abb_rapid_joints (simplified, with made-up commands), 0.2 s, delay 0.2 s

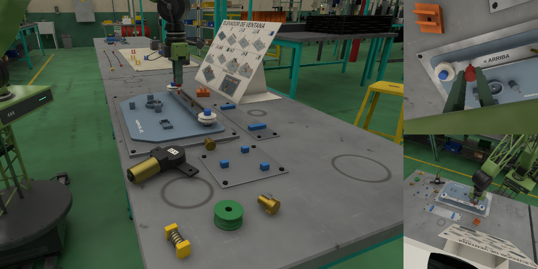R joints 7 37 98 0 45 -32, 864 -91 72, 0 0 -100, 43 -90 0, 20. Torso joints 561. Base. Camera 1014 -997 301, -7 90 -42, 100 7 -1
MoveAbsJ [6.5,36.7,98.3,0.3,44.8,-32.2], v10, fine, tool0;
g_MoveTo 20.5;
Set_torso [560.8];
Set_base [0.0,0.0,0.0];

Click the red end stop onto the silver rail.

MoveAbsJ [6.5,36.9,98.5,0.3,44.4,-32.3], v10, fine, tool0;
g_MoveTo 0.0;
Set_base [-0.1,0.0,0.0];
